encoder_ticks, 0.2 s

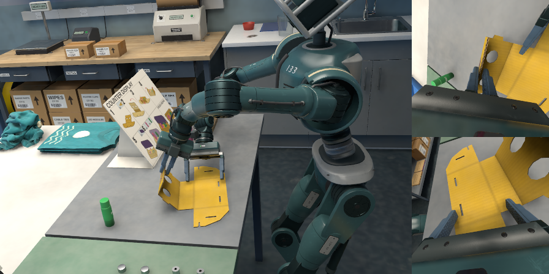R joints 65 32 -91 100 87 -37 -26, 419 43 21, 3 72 -70, 100 -9 -5, 110. L joints 108 24 -124 101 73 -56 -4, 539 106 100, 45 2 -89, -89 -3 -45, 10. Torso joints 427. Base. Camera 309 1267 781, 7 -89 -44, -100 -3 -9
2786,2414,1013,3186,3043,1624,1756,110,3280,2325,637,3192,2880,1405,2000,10,427,0,0,2048

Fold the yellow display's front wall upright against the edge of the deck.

2789,2411,1014,3182,3061,1605,1760,110,3230,2296,665,3046,3032,1391,1822,37,426,0,0,2048
